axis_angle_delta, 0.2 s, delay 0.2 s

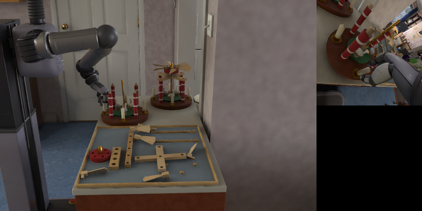R 300 31 67, -1 3 -100, 86 -51 -2, 13, tips 13 21 104, 13 58 105, 5 36 60, -8 34 53. Base. Camera 503 -1403 598, 3 94 -35, 100 -4 -1

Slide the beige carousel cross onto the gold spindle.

position: -0.2 0.0 3.2; rotation: -0.01 0.97 0.22 4.3; gripper: 1.3; thumb: 0.0 0.0 0.0; index: 0.0 0.0 0.0; middle: 0.0 0.0 0.1; ring: 0.0 -0.1 0.2
